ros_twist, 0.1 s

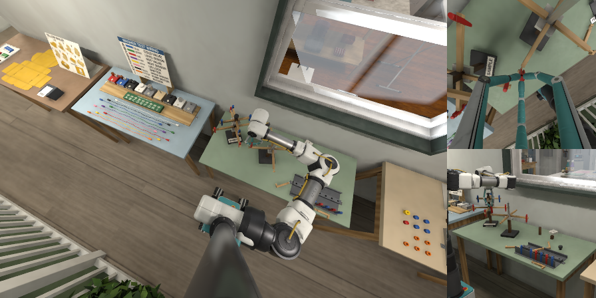R 506 8 256, 2 -4 -100, -94 -34 0, 8, tips 0 -9 199, 9 6 199, -10 6 199. Base. Camera 38 17 1178, 35 15 -92, 39 -92 0

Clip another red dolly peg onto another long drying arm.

twist: {linear: {x: 0.000, y: 0.000, z: 0.000}, angular: {x: 0.00, y: 0.00, z: 0.00}}
gripper: {position: 0.000}
thumb: {thumb_x: 0.000, thumb_y: 0.000, thumb_z: 0.000}
index: {index_x: 0.000, index_y: 0.000, index_z: 0.000}
middle: {middle_x: 0.000, middle_y: 0.000, middle_z: 0.000}
cmd_vel: {linear: {x: 0.000, y: 0.000}, angular: {z: 0.00}}
